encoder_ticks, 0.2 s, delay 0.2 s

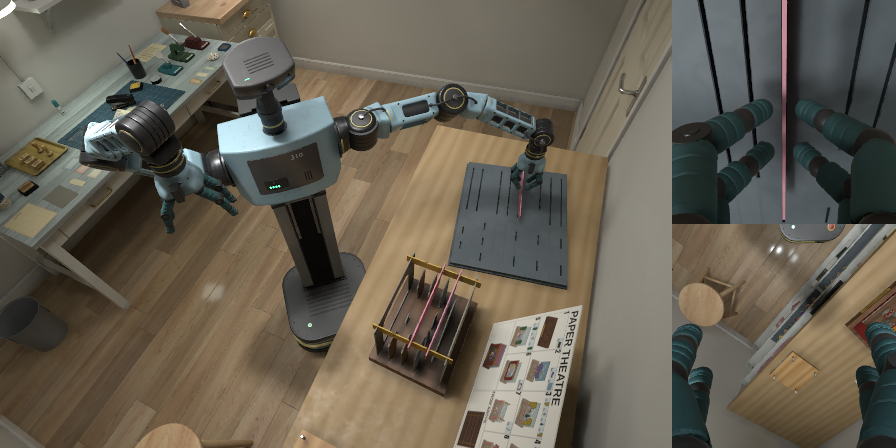R joints -21 147 63 80 -37 115 136, 367 -184 570, 0 0 -100, 0 100 0, 112, tips 19 -66 131, 19 66 131, -19 66 131, -19 -66 131. L joints 78 99 -114 45 -61 67 -4, 167 772 81, 0 0 -100, 55 84 0, 15, tips 19 16 131, 19 -16 131, -19 -15 131, -19 15 131. Torso joints 770. Base. Camera 949 36 1162, -61 5 -79, 25 96 -13
1813,3718,2769,2964,1628,3357,3591,112,19,-66,131,19,66,131,-19,66,131,-19,-66,131,2930,3180,749,2563,1353,2805,2002,15,19,16,131,19,-16,131,-19,-15,131,-19,15,131,770,0,0,2048

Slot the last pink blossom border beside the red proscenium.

1812,3719,2769,2963,1628,3357,3591,112,19,-66,131,19,66,131,-19,66,131,-19,-66,131,2929,3173,743,2555,1360,2803,2005,16,19,16,131,19,-16,131,-19,-15,131,-19,16,131,770,0,0,2048
